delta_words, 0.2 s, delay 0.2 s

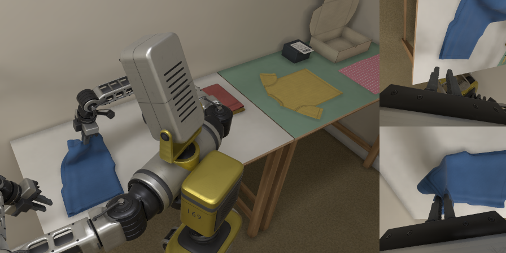R -358 974 978, -21 98 7, 52 17 -83, 8. L -429 990 691, 47 83 31, 70 -56 44, 18. Base. Camera 1100, 3 67 74, 100 -4 0

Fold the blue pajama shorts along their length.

R right 23 up 20 near 35 tipaway 3 tipleft 1 close 3 L right 0 B500500500
